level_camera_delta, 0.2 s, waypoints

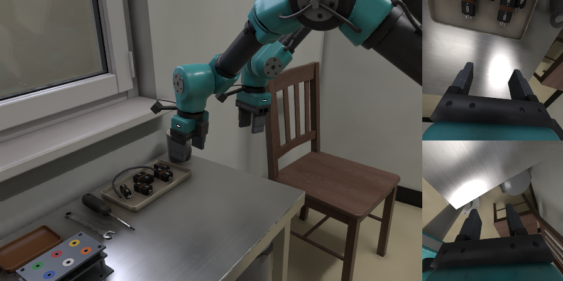R 104 397 987, -6 100 -5, -55 1 84, 49. L -73 415 879, -11 99 8, 58 -1 81, 70. Camera 1313, -1 41 91, 100 3 0

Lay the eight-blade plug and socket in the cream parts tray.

done
